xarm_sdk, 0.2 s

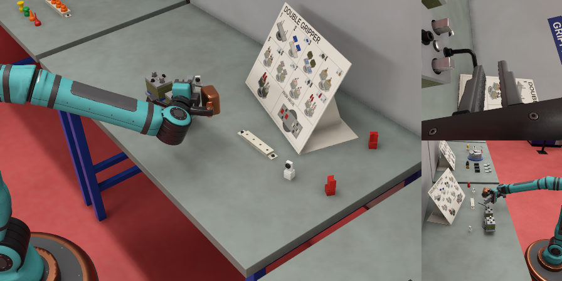R 705 -138 159, 71 71 -4, 3 2 100, 18. Base. Camera -32 -1460 1119, 40 68 -62, 82 -56 -8
arm.set_servo_cartesian([705.2, -137.7, 159.3, 92.3, -0.3, 135.1])
arm.set_gripper_position(138)
base.move(0.0, 0.0, 0.0)

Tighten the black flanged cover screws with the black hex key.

arm.set_servo_cartesian([704.3, -136.0, 179.9, 101.4, 22.2, 145.6])
base.move(-0.1, 0.1, 0.0)
